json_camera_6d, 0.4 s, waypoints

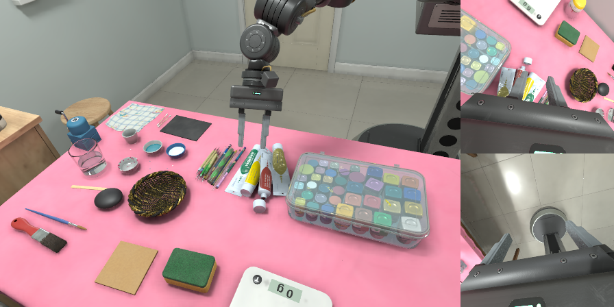R 367 -659 1076, 11 74 67, 42 -64 64, 110. L 49 -26 656, -7 98 17, -100 -8 1, 39. Camera 581, -11 -74 -66
{"right": {"position": [0.367, -0.659, 1.076], "rotation": [-0.902, -0.207, 0.379, 0.418, -0.642, 0.643], "gripper": 0.110}, "left": {"position": [0.049, -0.026, 0.656], "rotation": [-0.024, 0.171, -0.985, -0.997, -0.076, 0.012], "gripper": 0.039}}

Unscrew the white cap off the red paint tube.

{"done": true}
